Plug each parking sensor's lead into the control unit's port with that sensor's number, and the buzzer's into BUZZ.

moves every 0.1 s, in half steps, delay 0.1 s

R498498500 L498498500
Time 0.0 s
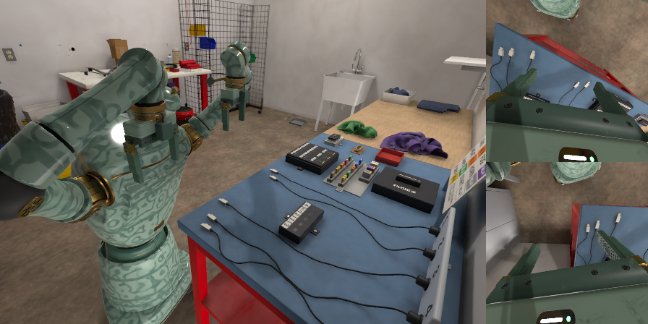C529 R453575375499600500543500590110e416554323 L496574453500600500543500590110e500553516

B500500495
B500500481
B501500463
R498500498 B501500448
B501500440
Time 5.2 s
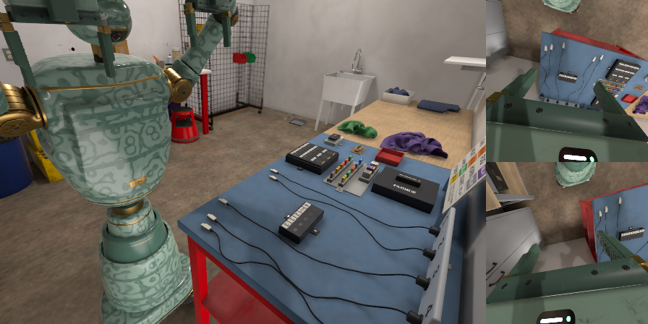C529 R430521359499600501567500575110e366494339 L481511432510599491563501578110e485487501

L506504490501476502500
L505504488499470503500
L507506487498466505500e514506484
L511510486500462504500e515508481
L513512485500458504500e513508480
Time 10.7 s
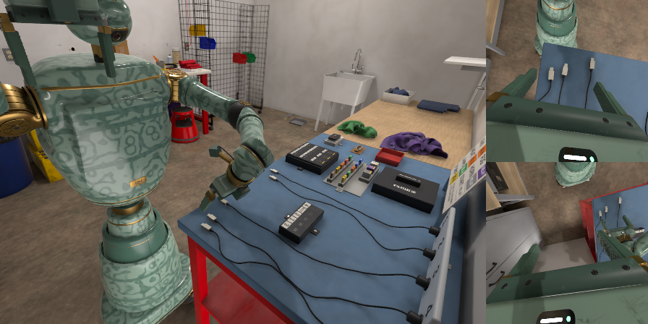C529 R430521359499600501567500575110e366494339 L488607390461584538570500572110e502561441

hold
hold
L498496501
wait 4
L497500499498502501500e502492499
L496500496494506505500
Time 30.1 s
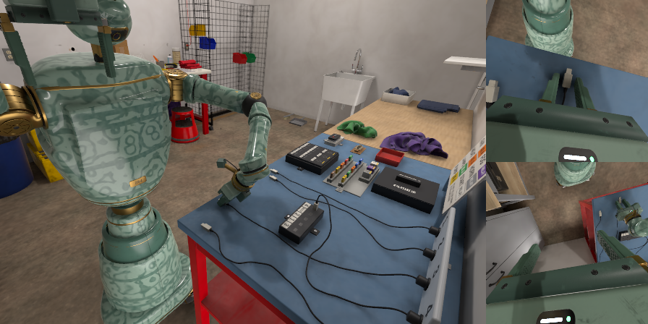C529 R430521359499600501567500575110e366494339 L489630416457584534563501578030e514560465

hold
L501498502500500500470
hold
hold
hold
L502488499496500497500
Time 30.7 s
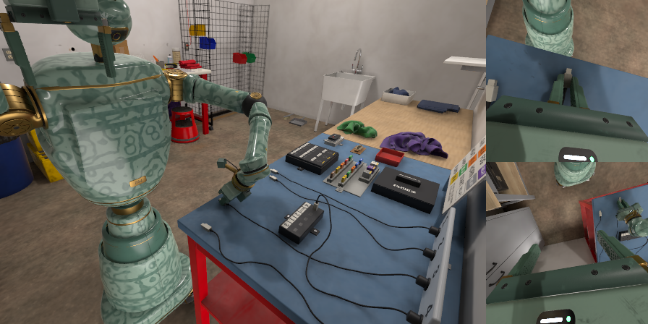C529 R430521359499600501567500575110e366494339 L489630416457584534562500578014e514560465

L504470496491500491500
L513454491487500482500
L529448486481500476500
L542450481478502473500
L550456480475502472500
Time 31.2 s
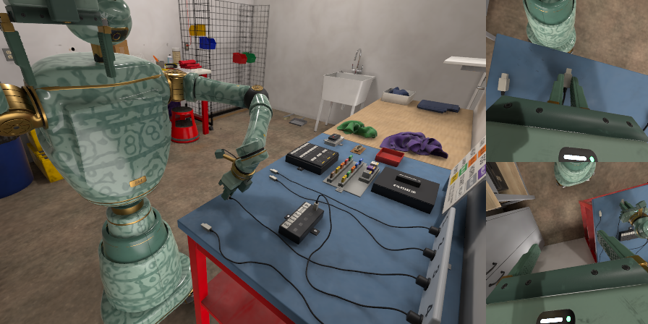C529 R430521359499600501567500575110e366494339 L494620413470593523563501578014e516551471

L556464479474500470500
L561472479476500470500
L565478483476500470500
L566480485476500470500
L565484488474500470500
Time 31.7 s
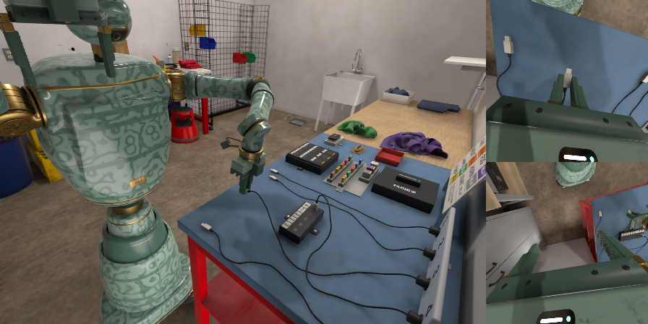C529 R430521359499600501567500575110e366494339 L508612408494600503563501577014e517548478

L566488489474502470500
L569492490476502470500
L571492489476500470500
L569496486474500470500
L567498482474502470500
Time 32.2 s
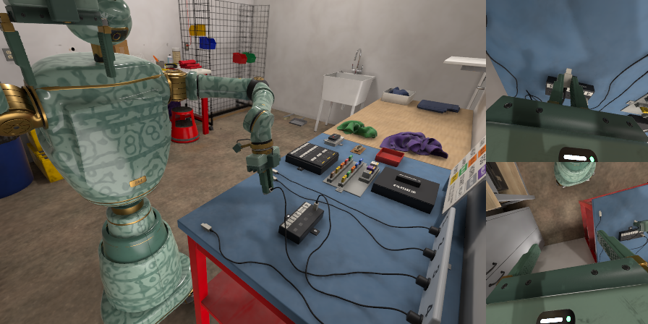C529 R430521359499600501567500575110e366494339 L527609405522596480564502577014e517550488

L564502475476502470500
L556506465476500470500
L543508452474500470500
L526512440473500469500
L508514431473500469500
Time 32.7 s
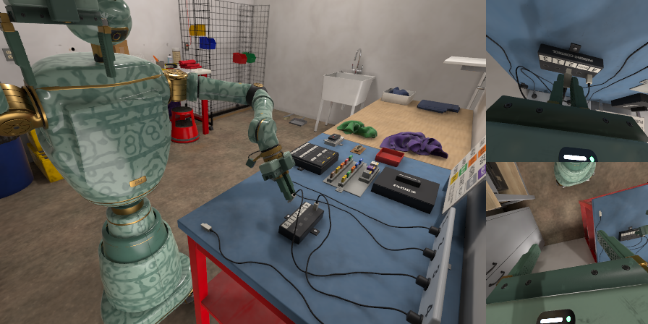C529 R430521359499600501567500575110e366494339 L543610396545579459565501576014e517557490

L496514428474500470500
L491512437478502473500
L493512454483502479500
L497512472490500489500
L498510487496500496500
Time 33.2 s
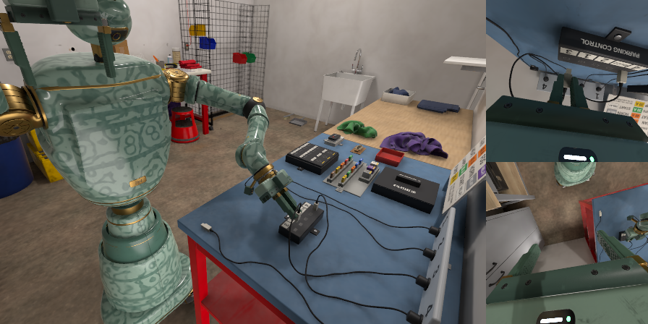C529 R430521359499600501567500575110e366494339 L544613380562556445566501575014e515568481

hold
L498502501
hold
hold
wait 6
L496508502498500501500
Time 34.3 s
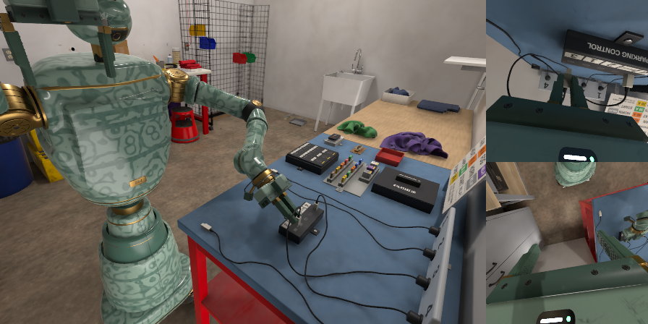C529 R430521359499600501567500575110e366494339 L544615378563554444566501575014e514570480

L497516504499498503500e501500497
L497516504e501500497
L498510501
L498510501
L500512500
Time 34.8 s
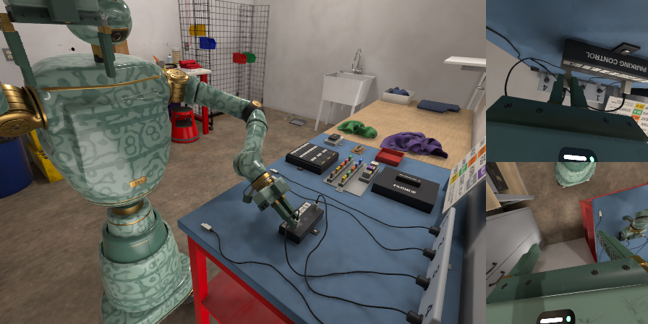C529 R430521359499600501567500575110e366494339 L544618379563554444565502576014e514571479

L498516501
L498520501
L498522501
L498526501
L498526501
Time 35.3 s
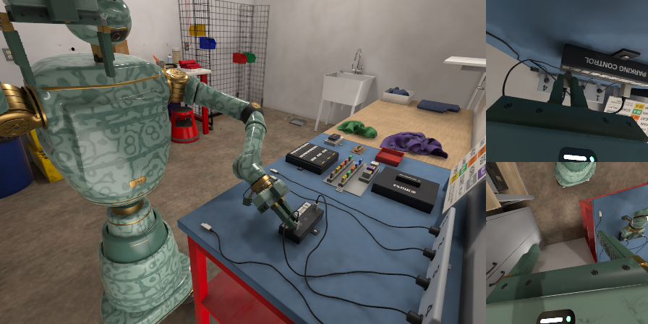C529 R429521360499600501567500575110e366494339 L544620379564552444565502576014e513573479

hold
hold
hold
hold
L498506501
L498498501
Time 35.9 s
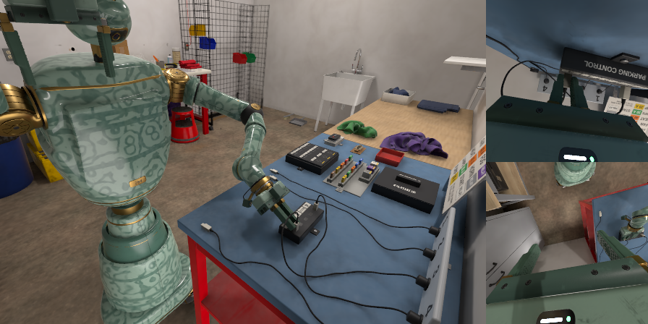C529 R429521359499600501567500575110e366494339 L544621379564552444565502576014e513573479

L498496501
hold
hold
L498496501500500500510
L498496501500500500508
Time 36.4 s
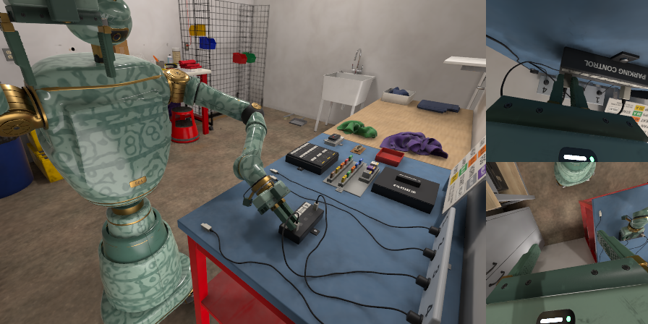C529 R430521359499600501567500575110e366494339 L544621379563554445565502576022e513573479

L498496501
hold
L493492508
L479478521501500502500
L472468534508502507500
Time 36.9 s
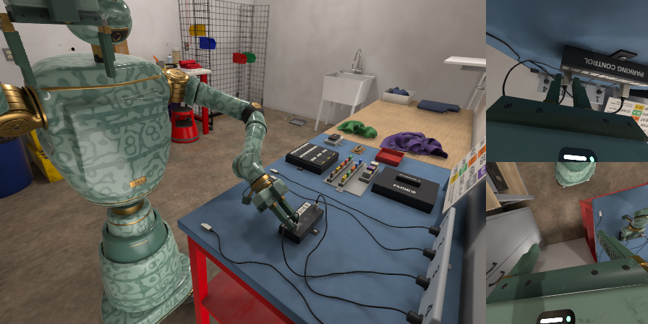C529 R430521359499600501567500575110e366494339 L542618381563555445565502576022e514572481

L473468540518502518500e512456525
L478474546523502524500e513446522
L484480553527502527500
L488484557529504526500
L493488557529504526500
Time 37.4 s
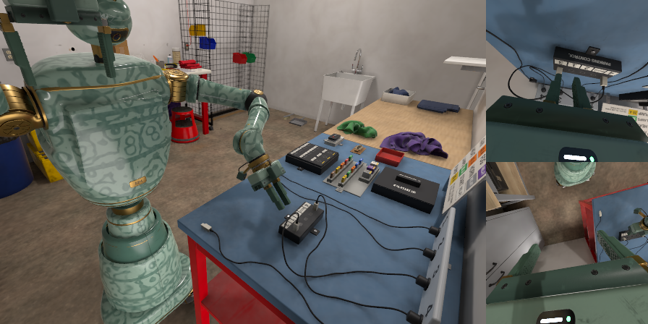C529 R430521359499600501567500575110e366494339 L536612392550574455567500574022e516562487

L495492558527502527500
L499494561527502527500
L502496562527502527500
L502500562527502527500
L503502561529502526500
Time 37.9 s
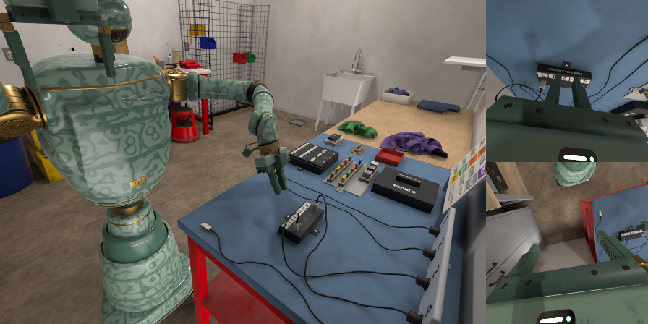C529 R430521359499600501567500575110e366494339 L536611408529592474569498572022e517554494

L504502558529504526500
L504504558527504527500
L507504559527502527500
L508506561527502527500
L507508559527502527500
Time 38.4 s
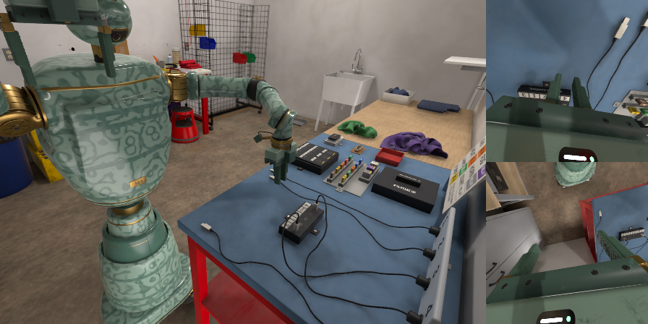C529 R430521359499600501567500575110e366494339 L537612424505600497572498570022e517551495

L507510559529502526500
L506510557528504524500
L508512556526504525500
L508514556526502525500
L506516557528502524500
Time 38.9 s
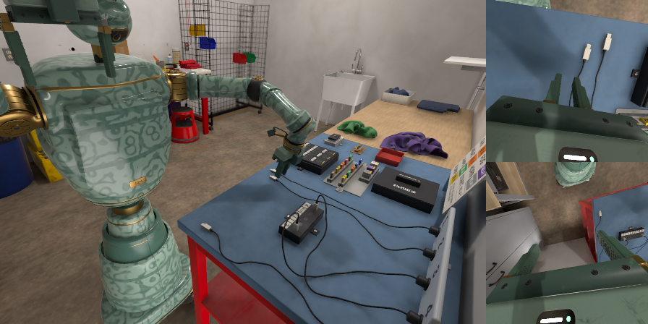C529 R430521359499600501567500575110e366494339 L540616441479595524574499567022e517551490

L505518555528504524500
L503518546522502522500
L502514530516502514500
L500508518508502507500
L499502507504500503500
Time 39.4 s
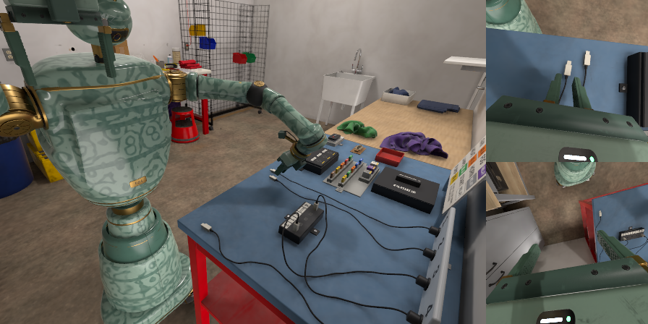C529 R430521359499600501567500575110e366494339 L541620451465585540576500565022e517553484

hold
hold
hold
hold
L491520509500500500508
L484538517500498500500
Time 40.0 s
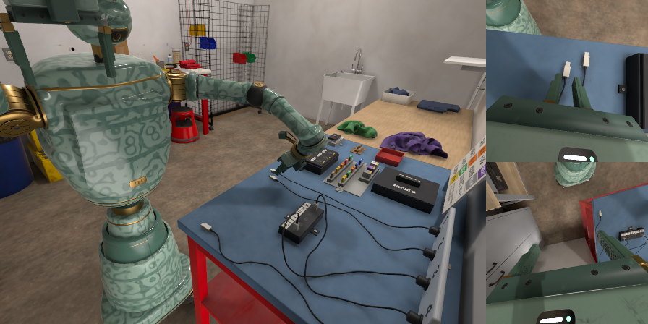C529 R430521359499600501567500575110e366494339 L540622452464584541576500565027e517554484

L483542520
L487536518
L488524513
L493512508
hold
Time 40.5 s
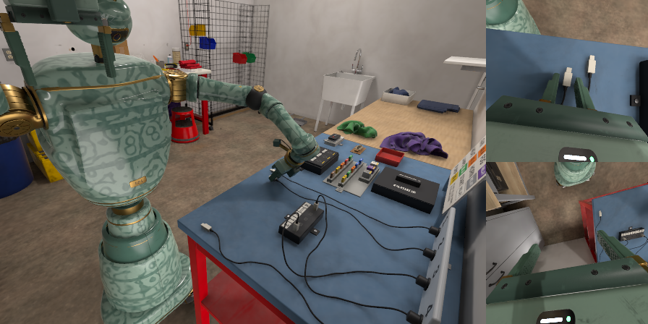C529 R430521359499600501567500575110e366494339 L537630455464584541575500566030e517558487

L498502501
hold
hold
L500498500500500500470
hold
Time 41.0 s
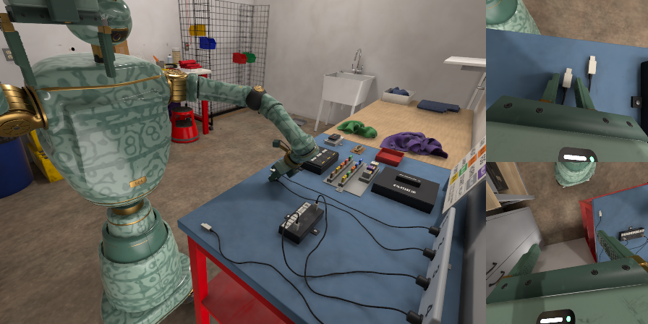C529 R430521359499600501567500575110e366494339 L537630456464584541575500566027e517558488

hold
hold
L499496498499500498500
L498480496495498494500
L499464489487498488500
L500454478482498482500
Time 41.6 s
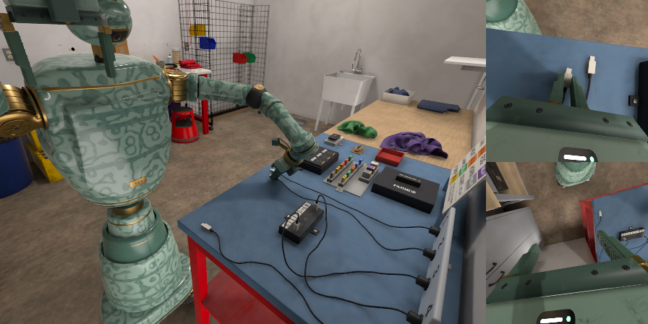C529 R430521359499600501567500575110e366494339 L537626454468587537575500566014e517556492

L500452464477498476500
L502456454473498473500
L503464447471496474500
L505470444471496474500
L505476442473498473500
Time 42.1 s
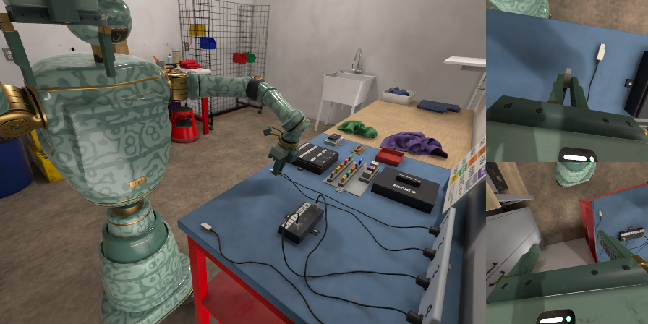C529 R430521359499600501567500575110e366494339 L538616442490599514573498569014e516551500

L505480439473498473500
L505482439471498474500
L507484438471498474500
L508486440472498471500
L509490437472498471500
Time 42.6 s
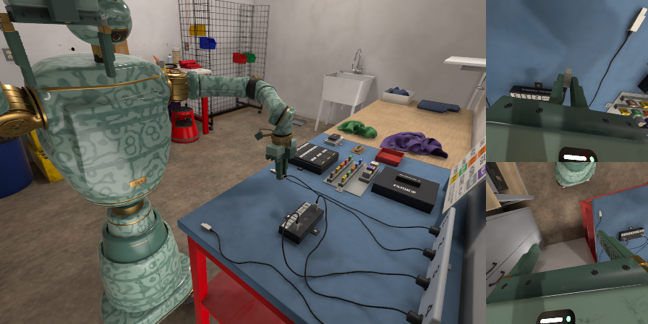C529 R430521359499600501567500575110e366494339 L540611425515598489570497571014e515552502

L511492437473498473500e501508493
L514494437473498473500e502508490
L514498439471496472500e501516488
L516502438471496472500e501520488
L519502439472498471500
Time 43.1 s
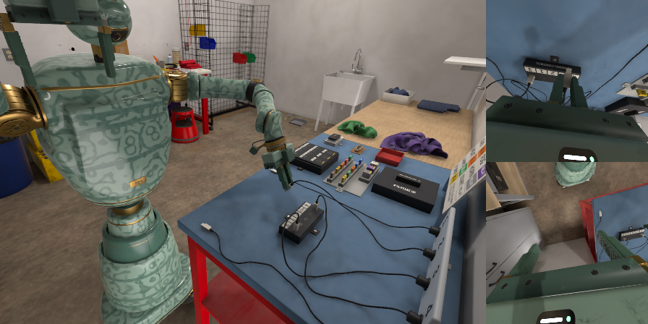C529 R430521359499600501567500575110e366494339 L543610410537587468568499573014e516554500

L522508442472498471500
L528512444472498471500
L532516448472498471500
L535520454473498473500
L530520465479498479500
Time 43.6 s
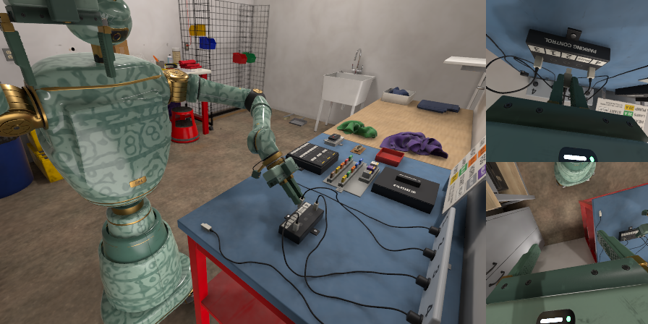C529 R430521359499600501567500575110e366494339 L550613395557564449566500575014e516563494

L521516479486498485500
L512510492
L504506500498498496500
L501504502
hold
